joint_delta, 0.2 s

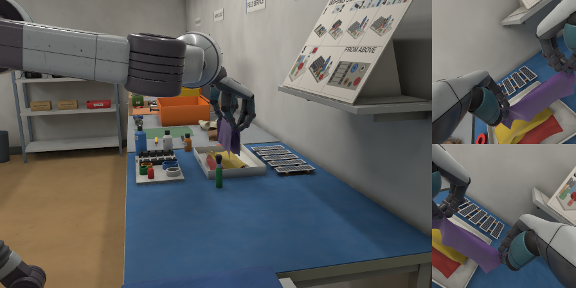R joints 105 17 -87 92 46 -78 73, 790 131 193, 0 1 -100, 100 9 0, 0, tips 21 47 152, 30 65 154, 6 65 154. L joints 87 60 -64 104 53 -67 44, 780 321 191, 0 0 -100, -100 2 0, 0, tips 22 -47 152, 30 -67 155, 6 -68 154. Torso joints 468. Base. Camera 512 -1118 455, 16 96 -25, 99 -17 -2

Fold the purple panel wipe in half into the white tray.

R497467496492490486521501t501505498i500496498m500500499 L488538505506519524479500t501494498i500505498m500501499 B500500500
